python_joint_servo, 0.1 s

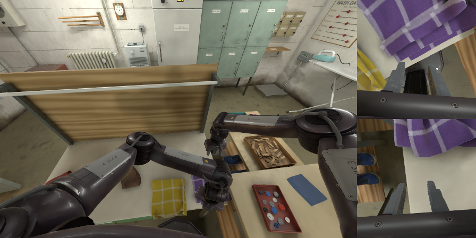R joints 92 18 -128 75 -54 11 -46, 534 -136 886, -1 0 -100, -27 96 0, 36. L joints 62 -6 -103 87 -79 -27 163, 279 -101 859, 0 0 -100, -34 -94 0, 38. Torso joints 837. Base. Head 9 45. Camera 138 10 1551, 70 11 -71, 15 -99 0
right.servo_j([1.598, 0.313, -2.232, 1.311, -0.941, 0.184, -0.801])
right.gripper.move(0.036)
left.servo_j([1.086, -0.098, -1.793, 1.516, -1.374, -0.476, 2.848])
left.gripper.move(0.038)
torso.move(0.837)
base.move(0.000, 0.000, 0.000)
head.move(0.149, 0.779)

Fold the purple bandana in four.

right.servo_j([1.601, 0.315, -2.231, 1.314, -0.942, 0.184, -0.801])
left.servo_j([1.174, -0.105, -1.852, 1.539, -1.324, -0.389, 2.747])
left.gripper.move(0.031)
torso.move(0.836)
